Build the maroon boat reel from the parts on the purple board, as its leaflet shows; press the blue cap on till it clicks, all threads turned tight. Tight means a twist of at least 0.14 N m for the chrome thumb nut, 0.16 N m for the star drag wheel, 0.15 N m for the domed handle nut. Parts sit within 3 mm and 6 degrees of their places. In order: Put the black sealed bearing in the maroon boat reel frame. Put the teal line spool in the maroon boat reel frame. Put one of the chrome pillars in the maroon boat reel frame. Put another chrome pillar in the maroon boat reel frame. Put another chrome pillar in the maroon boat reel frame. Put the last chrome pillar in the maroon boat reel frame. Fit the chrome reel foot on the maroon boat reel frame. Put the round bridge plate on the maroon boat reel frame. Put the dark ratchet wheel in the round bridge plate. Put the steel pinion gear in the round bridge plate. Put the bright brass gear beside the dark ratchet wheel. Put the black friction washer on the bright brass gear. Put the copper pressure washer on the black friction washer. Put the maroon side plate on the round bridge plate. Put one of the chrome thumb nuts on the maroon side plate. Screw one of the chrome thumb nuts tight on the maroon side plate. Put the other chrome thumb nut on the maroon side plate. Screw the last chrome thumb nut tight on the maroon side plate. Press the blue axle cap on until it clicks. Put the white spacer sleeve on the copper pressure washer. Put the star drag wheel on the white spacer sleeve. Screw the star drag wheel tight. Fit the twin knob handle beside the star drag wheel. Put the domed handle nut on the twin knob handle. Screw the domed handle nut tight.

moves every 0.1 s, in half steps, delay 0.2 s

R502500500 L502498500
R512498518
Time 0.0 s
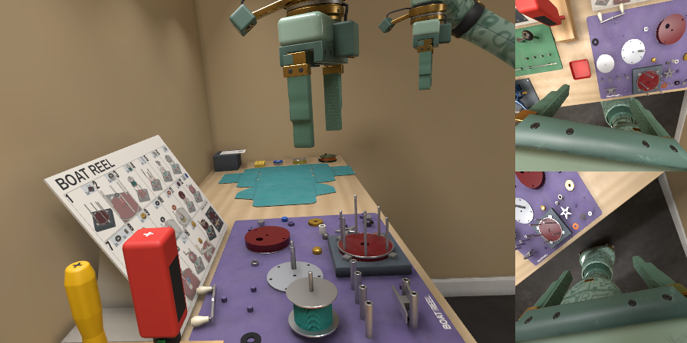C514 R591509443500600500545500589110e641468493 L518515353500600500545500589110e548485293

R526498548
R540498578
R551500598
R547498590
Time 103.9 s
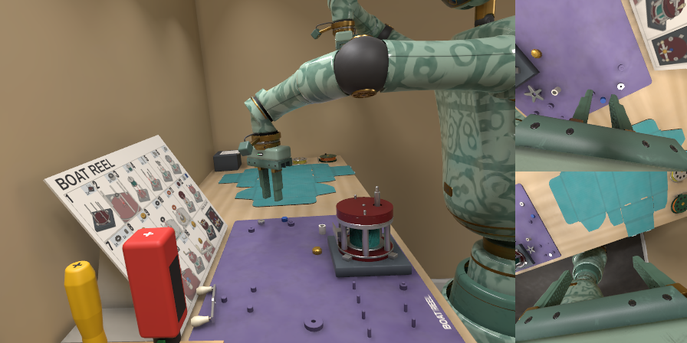C514 R569499529500600500519500598110e617466579 L501568451501600500434501575031e543497396

L487524511500502504500
hold
hold
hold
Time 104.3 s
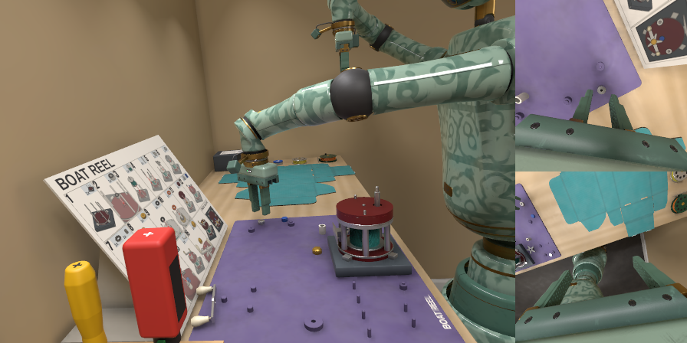C514 R569499529500600500519500598110e617466579 L494578458500600500436500577031e544506409

L498516498
L496534496
L498536496
L500524498
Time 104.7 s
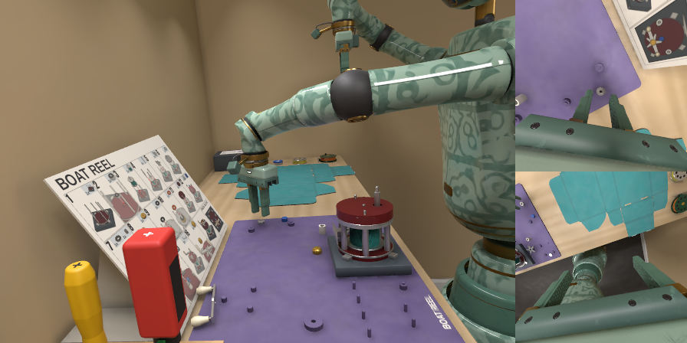C514 R569499529500600500519500598110e617466579 L494581458500600500436500577031e544509410

L500512500
L500504500500500500478
hold
hold
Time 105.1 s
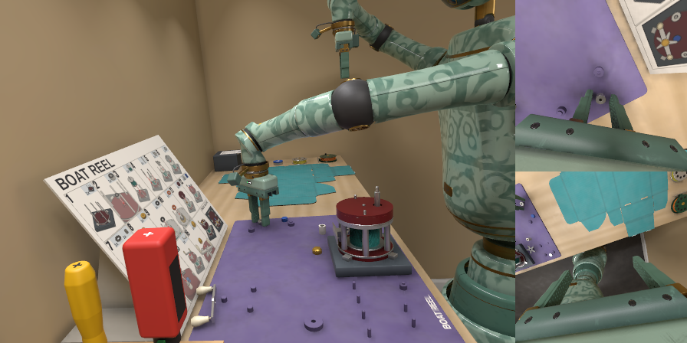C514 R569499529500600500519500598110e617466579 L494585458500600500436500577031e544511410

hold
L502494498
L506478496
L513458491
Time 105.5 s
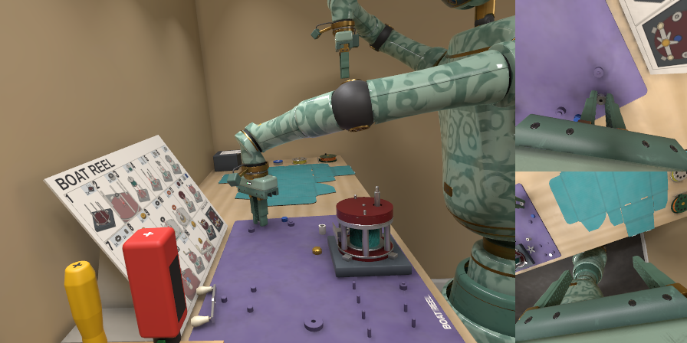C514 R569499529500600500519500598110e617466579 L494585458500600500436500577016e544511410

L534442469e489442433
L558434446
L580432430
L590434423
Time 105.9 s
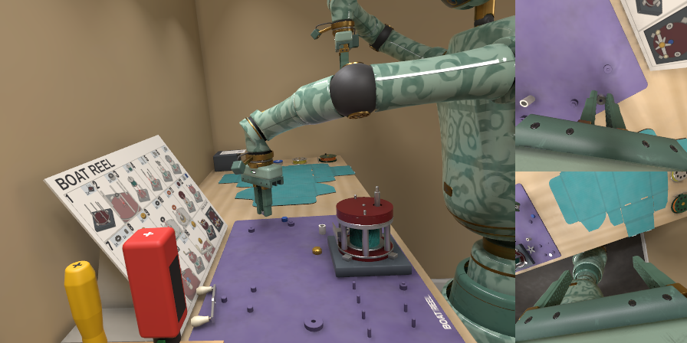C514 R569499529500600500519500598110e617466579 L498576454499600500436499577016e543504403

L596436419
L597440417
L597442417
L596444419
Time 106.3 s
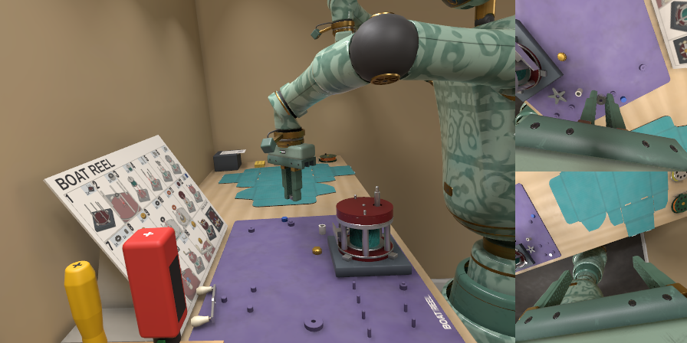C514 R569499529500600500519500598110e617466579 L517563438498600500436498577016e546490377

L594452421
L586462426
L566478445
L543494465
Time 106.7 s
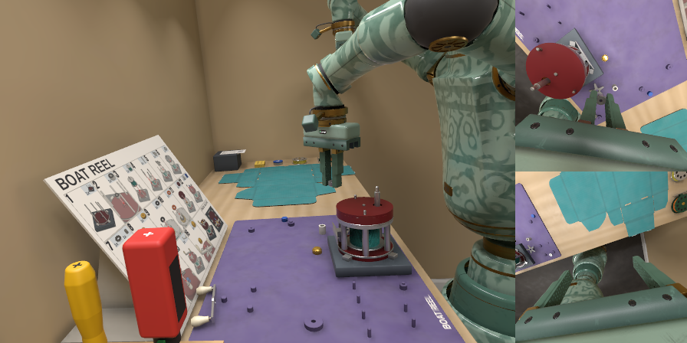C514 R569499529500600500519500598110e617466579 L539551420498600501436498577016e560481352

L519502483
L506500494
hold
hold
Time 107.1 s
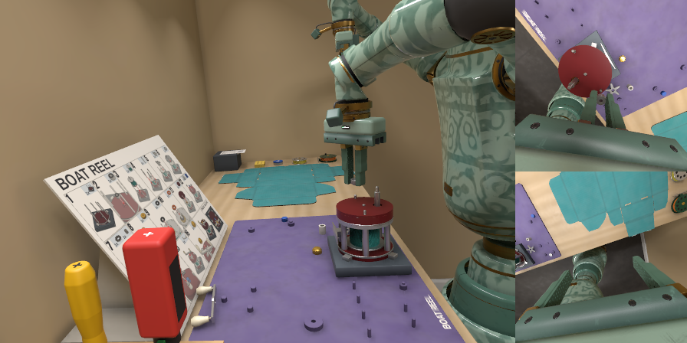C514 R569499529500600500519500598110e617466579 L544550415500600500436500577016e564481347

L500512498
L498522498
L498524500
L500522500
L500518500
